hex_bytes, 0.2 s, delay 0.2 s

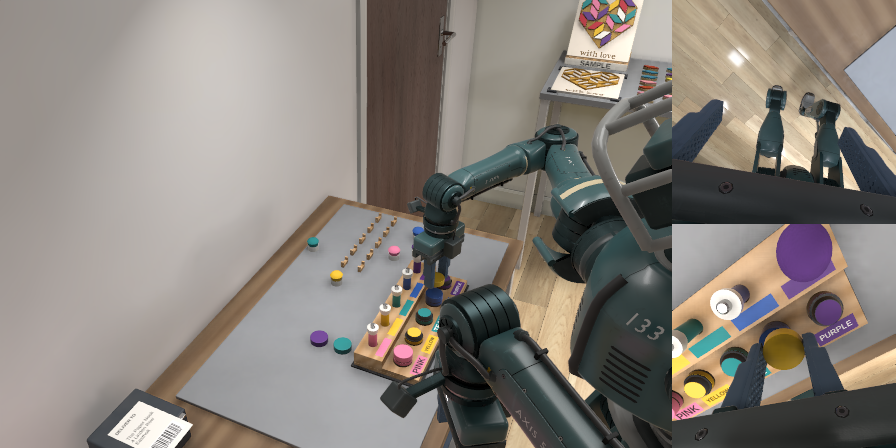R 189 827 1015, 0 100 1, 72 -1 70, 35. L 127 625 443, 0 100 0, -12 0 99, 110. Base. Camera 913, -1 56 83, 100 3 0

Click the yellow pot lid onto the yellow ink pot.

72F5D77FE800800800C51800800800800800800000800800800
